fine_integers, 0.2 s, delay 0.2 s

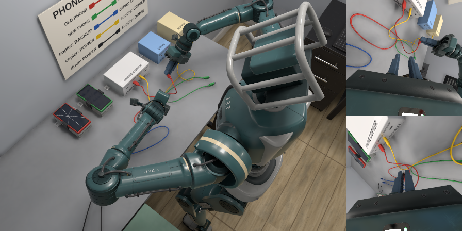R 476 -120 114, 13 54 -83, -32 -77 -55, 7. L 387 44 160, 33 -66 -67, 1 -71 70, 24. Base. Camera -4 568 1122, 27 -44 -85, -80 -60 5
47644,-12010,11396,-25118,4629,-489,651,38663,4433,16037,23362,1719,3952,2400,0,0,0

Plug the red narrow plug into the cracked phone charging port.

44468,-5033,12259,-23906,1003,-198,0,39222,2177,14857,23284,1846,3953,2400,-2,1,1
